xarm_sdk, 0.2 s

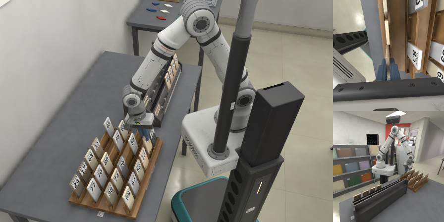R 110 394 144, -12 -17 -98, 59 78 -21, 6. Base. Camera -706 648 1113, 66 -28 -69, -38 -92 1
arm.set_servo_cartesian([109.7, 393.5, 144.2, -168.1, 0.1, 143.2])
arm.set_gripper_position(48)
base.move(0.0, 0.0, 0.0)

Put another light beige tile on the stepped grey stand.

arm.set_servo_cartesian([118.3, 398.7, 198.0, -168.0, 0.1, 143.2])
arm.set_gripper_position(2)
base.move(-0.1, 0.0, 0.0)
